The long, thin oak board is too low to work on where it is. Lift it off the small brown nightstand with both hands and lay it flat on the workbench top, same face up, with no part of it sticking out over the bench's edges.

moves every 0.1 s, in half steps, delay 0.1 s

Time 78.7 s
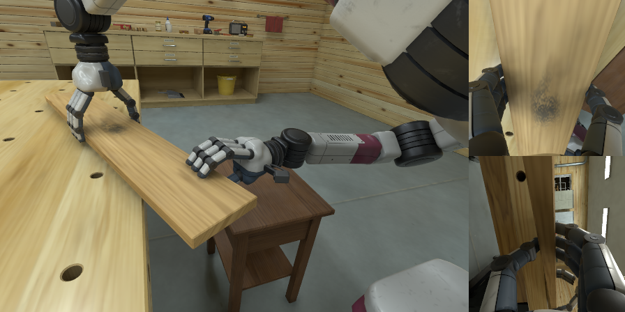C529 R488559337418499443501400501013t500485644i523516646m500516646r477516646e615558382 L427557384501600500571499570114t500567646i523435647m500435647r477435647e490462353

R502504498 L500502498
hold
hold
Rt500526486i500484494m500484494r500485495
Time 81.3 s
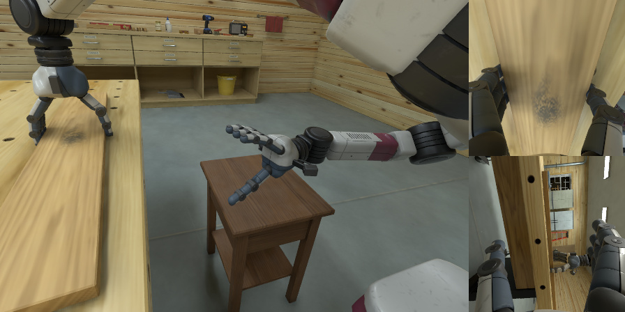C529 R505560349417499444501400500126t500424645i523574647m500574646r477574646e632560392 L412558375499600499593501536114t500567645i523435647m500436647r477437647e479469345

hold
L500506500t500470503i500519503m500518503r500516502
Rt500501500 Lt500490502i500506501m500506501r500505501
L502508500t500501500i500499500m500499500r500499500
Lt500502500i500498500m500498500r500498500
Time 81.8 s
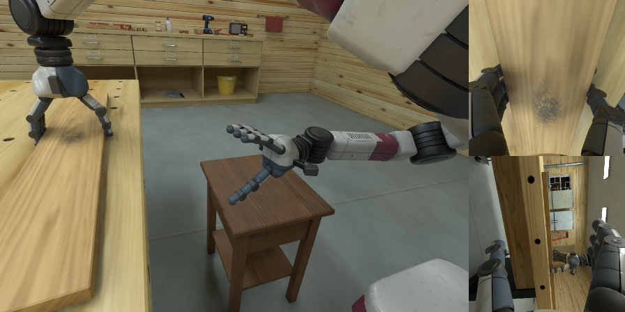C529 R505560349417499444501400500126t500424645i523574647m500574646r477574646e632560392 L412558375499600500594501535116t500568645i523434646m500435647r477436647e479470345

Lt500503500i500497500m500497500r500497500
Lt500503501i500497501m500496501r500496501
Lt500507500i500495501m500494500r500492500
L500496498t500507500m500493500r500492500
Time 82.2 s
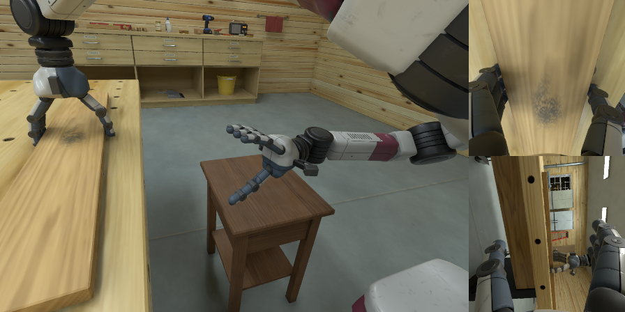C529 R505560349417499444501400501126t500425645i523574647m500574646r477574646e632560392 L412558375499600500594501533126t500573645i523428647m500429647r477430647e479470345

L500484498m500495499r500493499
L500464500t500501500m500498500r500497500
L500448500t500498501m500501500r500501500
L500434500
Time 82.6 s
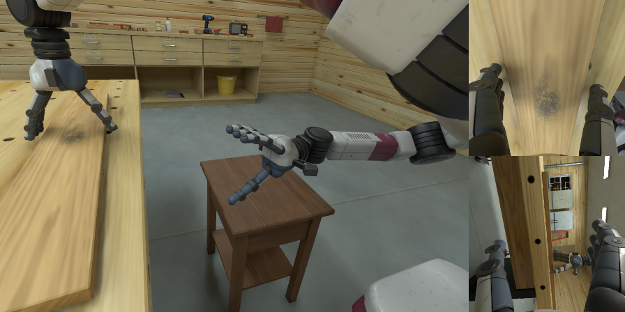C529 R505560349417499444501400500126t500425645i523574647m500574646r477574646e632560392 L412553375500600500595500533126t500578645i523426647m500424646r477423646e479467344

L500426500t500498500
L500432500
L500448498
L500472500
